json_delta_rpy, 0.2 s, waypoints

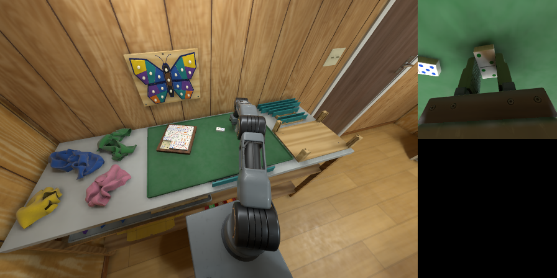R 636 -234 29, 1 0 -100, -4 -100 0, 27. Base. Camera 16 144 689, 64 -19 -75, -28 -96 0

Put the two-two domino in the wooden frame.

{"arm": {"position": {"x": -0.4, "y": 2.2, "z": 16.9}, "rotation": {"roll": 0.0, "pitch": -0.1, "yaw": 0.0}, "grip": 0.18}, "base": {"forward": 0.1, "left": 0.0, "turn_left": 0.0}}
